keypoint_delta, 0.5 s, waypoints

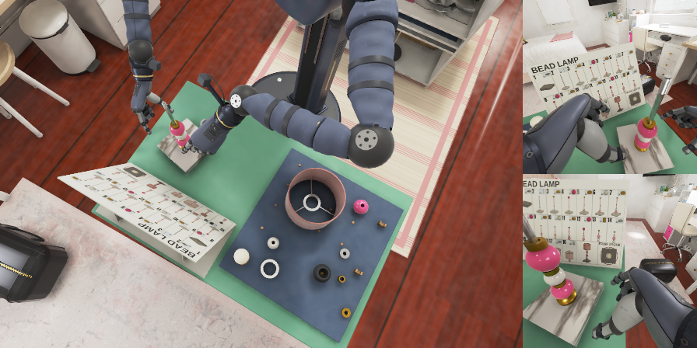R -335 1012 502, 44 82 -37, -64 0 -77, 59, tips 15 -4 125, 15 97 125, 6 43 75, -10 41 66, -22 39 59. L -185 875 379, -41 87 27, 55 0 84, 51, tips 15 -3 125, 15 -94 127, 6 -43 74, -10 -41 66, -21 -39 59. Base. Camera 1081, 0 95 30, 100 0 0

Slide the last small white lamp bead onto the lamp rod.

R500500500498500496504500503t500500500i500499500m500500500r500500500l500500500 L583540406492498487511499522t500486499i500510498m500500499r500500500l500500500 B500500500
